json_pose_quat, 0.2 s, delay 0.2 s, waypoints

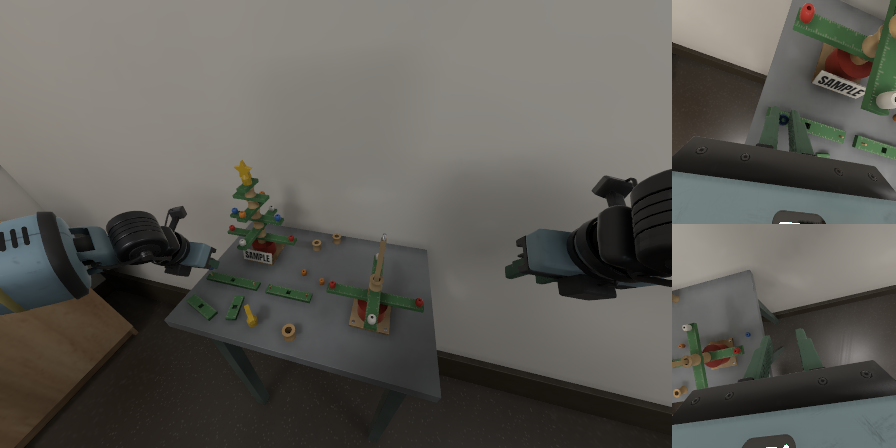R 441 -310 1012, 47 -13 -87, -25 -97 1, 34. L 600 323 860, 49 -7 -87, -14 -99 1, 14. Base. Head 0 38. Camera 209 0 1298, 79 0 -62, 0 -100 0
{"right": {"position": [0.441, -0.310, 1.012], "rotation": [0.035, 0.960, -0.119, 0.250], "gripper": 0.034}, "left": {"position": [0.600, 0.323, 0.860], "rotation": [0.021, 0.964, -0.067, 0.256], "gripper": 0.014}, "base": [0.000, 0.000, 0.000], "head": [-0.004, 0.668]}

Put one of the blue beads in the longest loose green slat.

{"right": {"position": [0.441, -0.309, 1.012], "rotation": [0.034, 0.960, -0.118, 0.253]}, "left": {"position": [0.606, 0.335, 0.845], "rotation": [0.020, 0.964, -0.067, 0.257], "gripper": 0.000}}
